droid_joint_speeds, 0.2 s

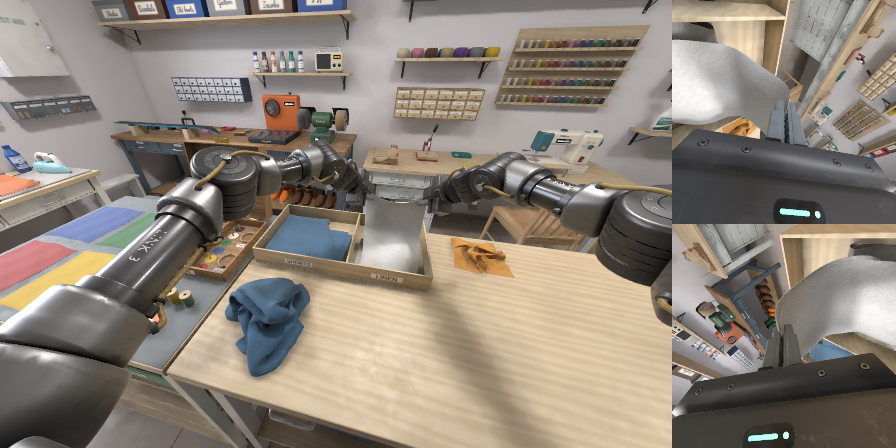R joints 101 14 -109 53 -34 5 39, 840 -106 1085, 67 38 -64, -69 -1 -73, 3. L joints 101 9 -111 51 -33 4 43, 840 65 1085, 68 -37 -64, 68 0 73, 3. Torso joints 736. Base. Camera 136 21 1450, 80 19 -57, 23 -97 0

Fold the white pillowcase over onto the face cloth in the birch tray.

[0.00, 0.00, 0.00, 0.00, 0.00, 0.00, 0.00, 1.00, 0.00, 0.01, 0.00, 0.01, 0.00, 0.00, 0.00, 1.00, 0.000, 0.000, 0.000, 0.00]
